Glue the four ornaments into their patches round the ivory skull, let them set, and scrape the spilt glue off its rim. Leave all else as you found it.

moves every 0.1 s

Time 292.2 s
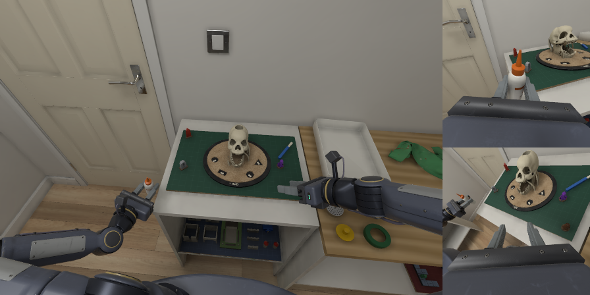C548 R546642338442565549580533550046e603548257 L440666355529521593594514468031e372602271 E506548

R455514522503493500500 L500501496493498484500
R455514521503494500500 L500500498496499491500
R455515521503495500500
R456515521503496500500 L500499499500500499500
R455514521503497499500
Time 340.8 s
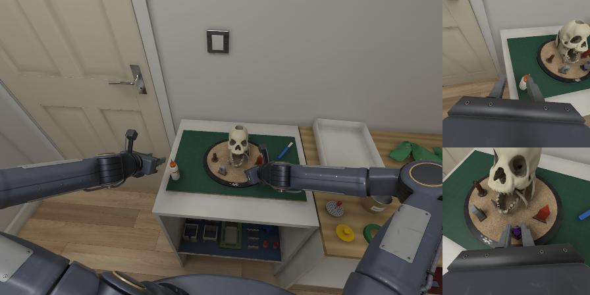C548 R529677377471574561590500543027e608598309 L444650371525567570594500467044e390566279 E506548

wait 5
R500499499
hold
R501496498
R502493496
R504487492
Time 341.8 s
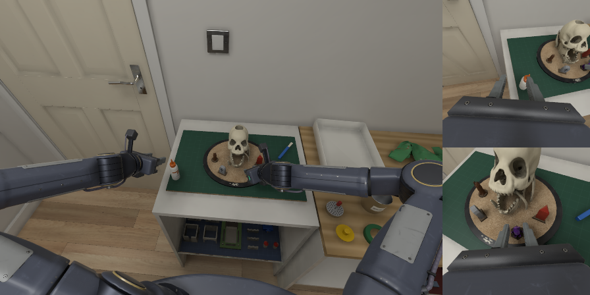C548 R529675377471573561590500543029e608597309 L444650371525567570594500467044e390566279 E506548

R505481489500499499507
R506478489500498496500e500475490
R506479490499495493500e495471491
R506485493498491489500
R506491497498488485500
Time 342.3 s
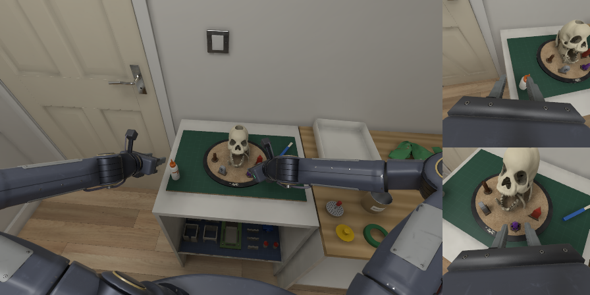C548 R532666372474577558586491550036e607583304 L444650371525567570594500467044e390566279 E506548

R508497501498486482500
R510499504498484480500
R512500505497482480500
R514500507497482480500e491498505
R515501509497481481500
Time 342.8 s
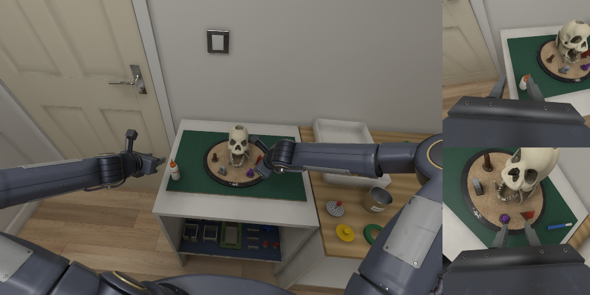C548 R538665375488586549559467574036e599574305 L444650371525567570594500467044e390566279 E506548

R516501510497481482500
R517501512498481481500
R517501513498481481500
R518501514497481482500
R520501515496480483500
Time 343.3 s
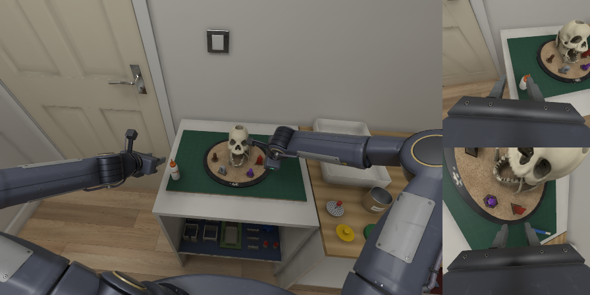C548 R547666382503591542515458589036e595576309 L444650371525567570594500467044e390566279 E506548

R520501515496480483500
R520502516497480482500
R520502518497480483500
R521503520496480483500
R522503520495480483500
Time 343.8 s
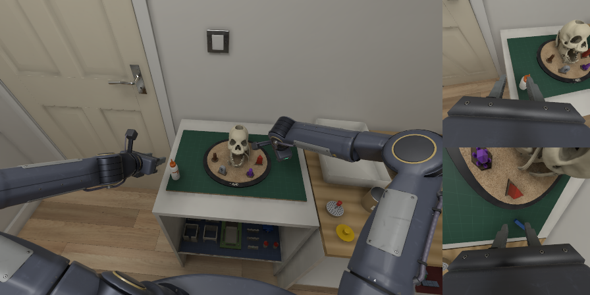C548 R558667392517590539468468589036e592581313 L444650371525567570594500467044e390566279 E506548

R522504520495480484500
R522504522495480484500
R521505523495480484500
R519505521495481486500
R516505518495484489500
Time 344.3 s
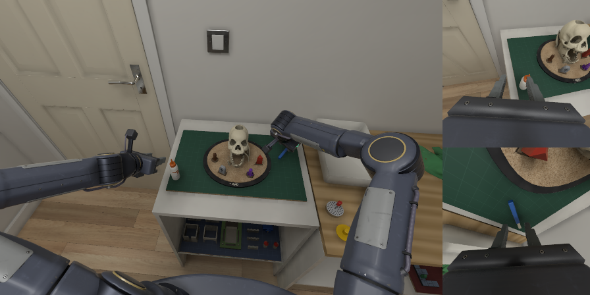C548 R568670404528588539433489574036e588588319 L444650370525567570594500467044e390566279 E506548

R511503513497489492500
R507502507498494495500
R504500503499497498500
hold
hold
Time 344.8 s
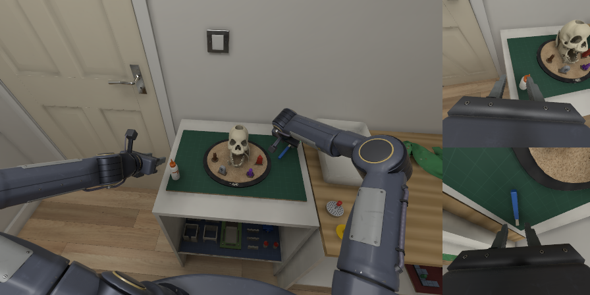C548 R573672409531587538422500563036e586591321 L444650370525567570594500467044e390566279 E506548

R500499499
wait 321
R501502500
R502506501
R503512502
R503516503500500500488
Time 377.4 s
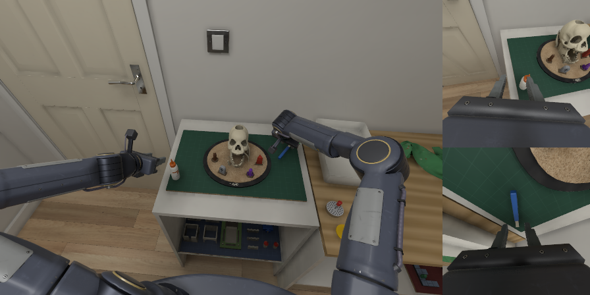C548 R573675410531587538422500563036e586594322 L444650370525567570594500467044e390566279 E506548

R502516503
R502514502
R501511500
R501508499
R500505499
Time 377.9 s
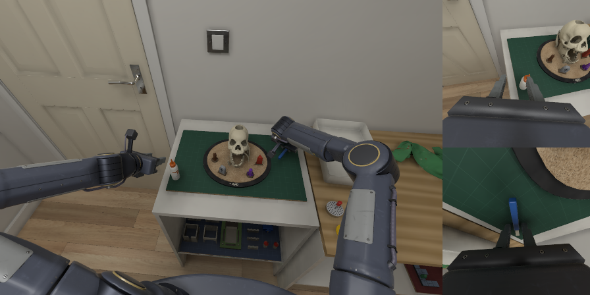C548 R574682411531587538423500563024e585599323 L444650370525567570594500467044e390566279 E506548

R500503499
hold
hold
R501499499501500500476
hold
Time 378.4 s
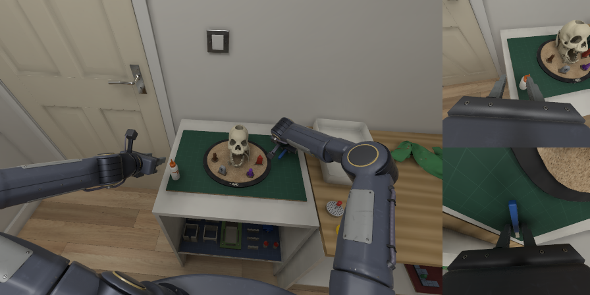C548 R574683411531587539422500563024e585599323 L444650370525567570594500467044e390566279 E506548

R501499499500500500500
hold
hold
hold
R500496499
R499492499
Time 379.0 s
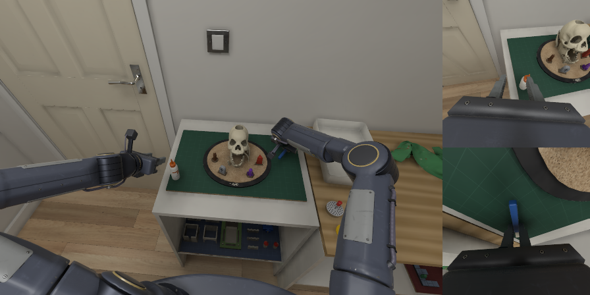C548 R574683411531587539422500563011e585599323 L444650370525567570594500467044e390566279 E506548

R496486497500501501500
R491480494500503503500
R483475490500505507500
R475473485500507510500
R469474481499510512500
